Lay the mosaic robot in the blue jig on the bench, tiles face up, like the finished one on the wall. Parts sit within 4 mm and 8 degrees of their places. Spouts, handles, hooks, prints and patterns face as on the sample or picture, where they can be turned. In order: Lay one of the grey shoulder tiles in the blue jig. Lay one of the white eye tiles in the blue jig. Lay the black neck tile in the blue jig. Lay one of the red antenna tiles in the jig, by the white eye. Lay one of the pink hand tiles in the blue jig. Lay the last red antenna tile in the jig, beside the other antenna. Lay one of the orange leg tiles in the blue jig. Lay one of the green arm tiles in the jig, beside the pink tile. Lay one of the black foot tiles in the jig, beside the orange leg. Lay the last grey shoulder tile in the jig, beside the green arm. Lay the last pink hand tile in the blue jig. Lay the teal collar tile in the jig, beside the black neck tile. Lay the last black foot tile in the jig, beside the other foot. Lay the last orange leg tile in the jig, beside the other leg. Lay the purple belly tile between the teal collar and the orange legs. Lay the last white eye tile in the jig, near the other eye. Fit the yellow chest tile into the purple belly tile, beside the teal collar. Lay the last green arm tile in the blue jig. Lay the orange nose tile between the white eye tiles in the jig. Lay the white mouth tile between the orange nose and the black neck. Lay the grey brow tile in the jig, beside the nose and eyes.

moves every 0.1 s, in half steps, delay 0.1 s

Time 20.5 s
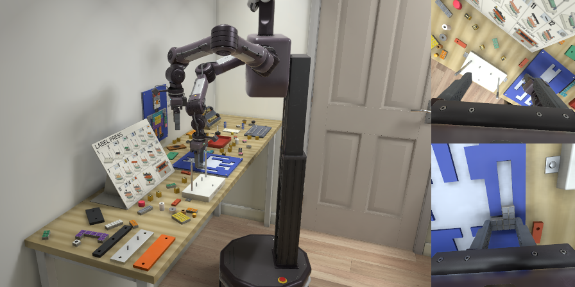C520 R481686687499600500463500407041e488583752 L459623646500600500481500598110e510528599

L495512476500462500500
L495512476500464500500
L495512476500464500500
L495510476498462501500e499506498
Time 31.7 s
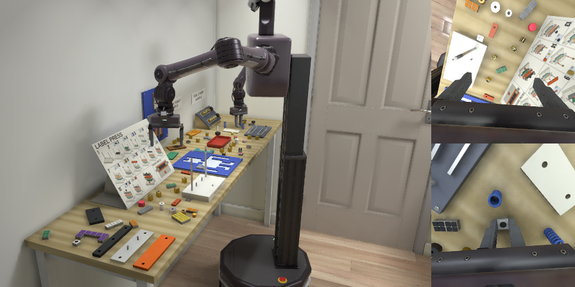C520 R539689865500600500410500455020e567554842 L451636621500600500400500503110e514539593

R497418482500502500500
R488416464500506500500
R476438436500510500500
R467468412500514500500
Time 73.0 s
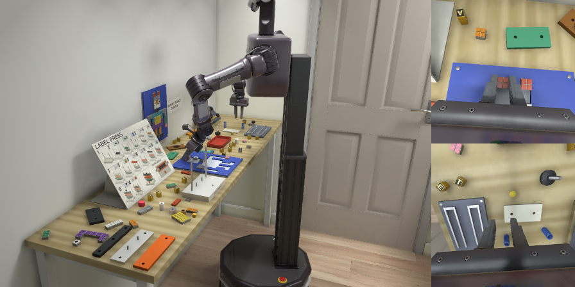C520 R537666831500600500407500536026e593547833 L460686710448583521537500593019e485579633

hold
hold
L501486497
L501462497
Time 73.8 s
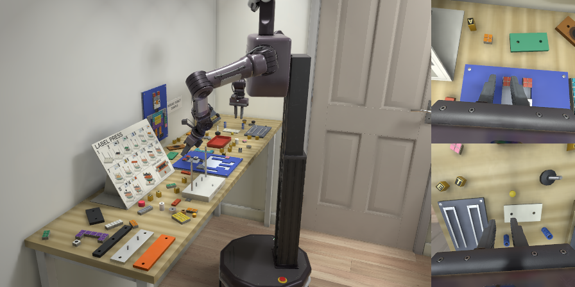C520 R537666831500600500407500536026e593547833 L460677704450585520537500593025e486573625

L500484393494502483500e546474418
L499492391492502484500
L499498391492502484500
L498500392494502483500e554486439
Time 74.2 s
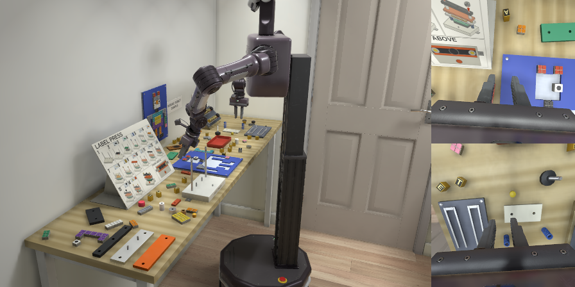C520 R537666831500600500407500536026e593547833 L459673681461591516538500592028e496565607

L498502392494502483500e553492448
L499506389494502483500
L493504391493502481500
L493502391492502479500
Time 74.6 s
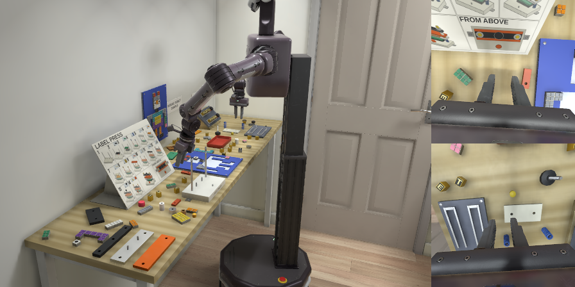C520 R537666831500600500407500536026e593547833 L459674654476596512540499592028e508561595

L493500391493502481500e525496482
L495498391493502481500
L499496391492502479500
L502494392493502481500
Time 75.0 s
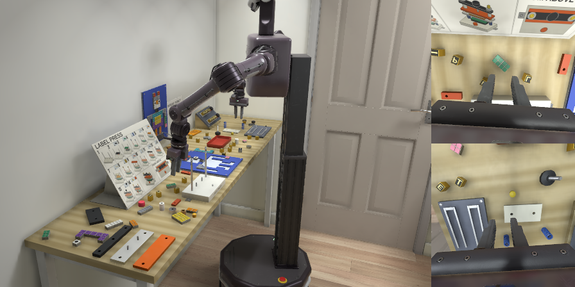C520 R537666831500600500407500536026e592547833 L457674633489599508541498591028e512560592

L513496393494502483500
L524498393494502485500
L534502397494502489500
L546506401495502493500
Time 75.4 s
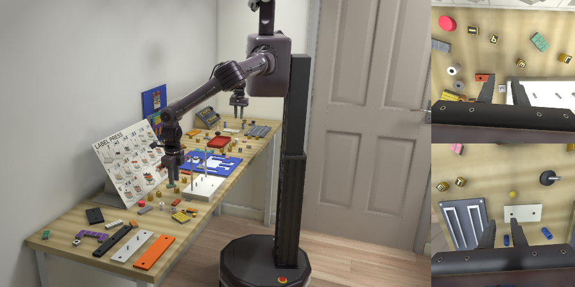C520 R537666831500600500407500536026e592547833 L459673609502600503542496590028e515558590

L556514410
L564522420497500503500
L563528435497500508500
L555528453498500507500
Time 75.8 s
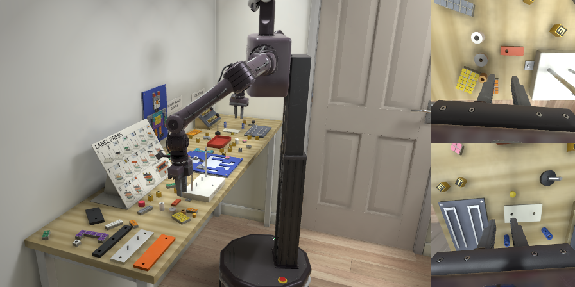C520 R537666831500600500407500536026e593547833 L473677587504600500543498590028e528559584

L537522473500500506500
L517510489
hold
hold
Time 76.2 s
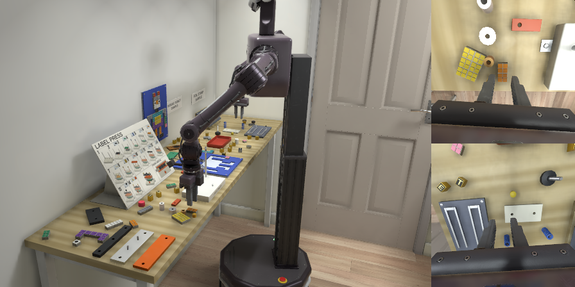C520 R537666831500600500407500536026e592547833 L479681582500600500543500590028e532559583

hold
hold
L503498501
hold
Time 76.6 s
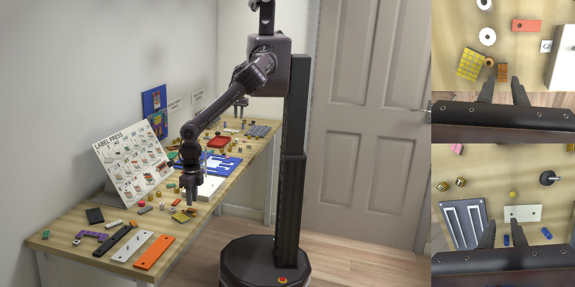C520 R537666831500600500407500536026e592547833 L479681582500600500543500590028e532559583

L501500502
hold
hold
L503498501
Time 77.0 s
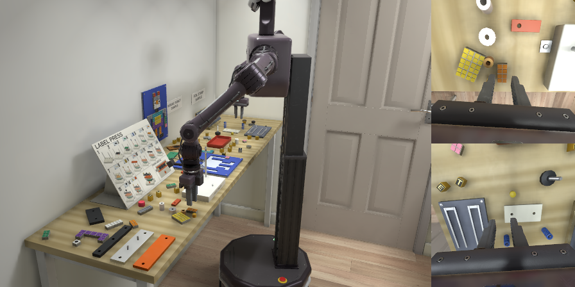C520 R537666831500600500407500536026e592547833 L479681582500600500543500590028e532559583

L503498501500498500500
L502504499500494500500
L501512497500492500500
L501520497500494500500
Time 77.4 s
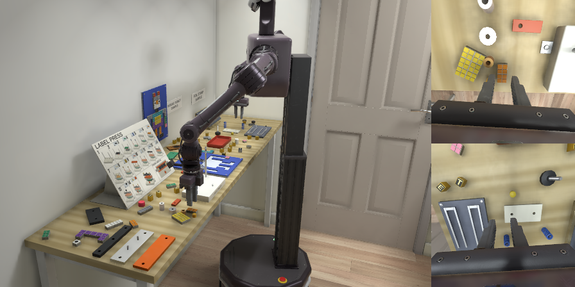C520 R537666831500600500407500536026e592547833 L479682582500600500540500591028e532559583

L502524499498496501500
L502522499
L500518500
L502516499
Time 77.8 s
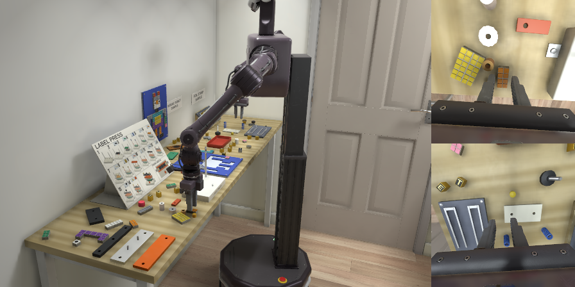C520 R537666831500600500407500536026e592547833 L479687582500600500538500592028e529561584

L502512499
hold
hold
L503498501500500500483
hold
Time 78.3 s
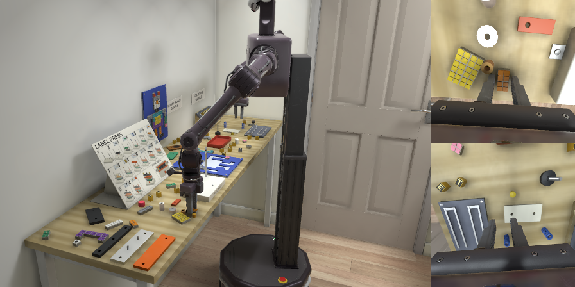C520 R537666831500600500407500536026e592547833 L479690582500600500538500592028e527563585

hold
hold
hold
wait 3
L502468499
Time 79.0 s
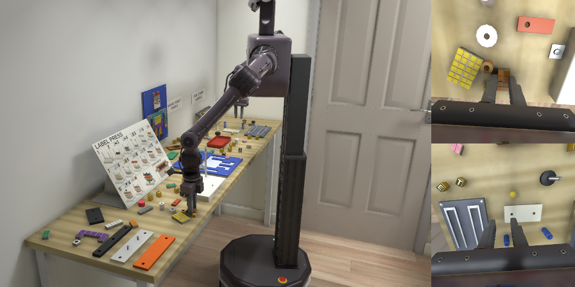C520 R537666831500600500407500536026e592547833 L479690582500600500538500592019e527563585

L504438505
L521432526
L538440550
L548458571500498500500
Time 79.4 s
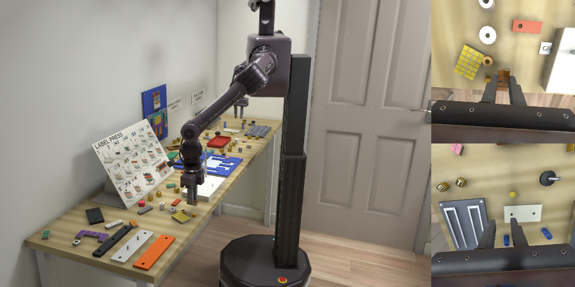C520 R537666831500600500407500536026e592547833 L480679584500600500538500592019e535559582

L553474585
L554488591
L552496592
L548498593
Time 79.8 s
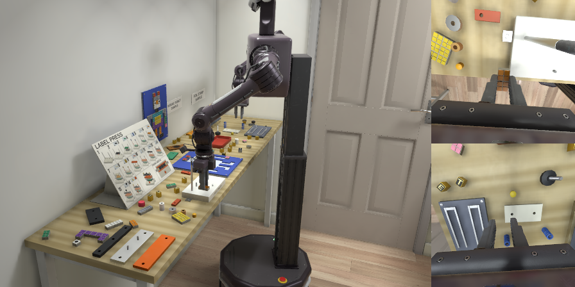C520 R537666831500600500407500536026e592547833 L491673602500600499537501593019e545557580

L547498596
L543500597
L541500598
L538500599
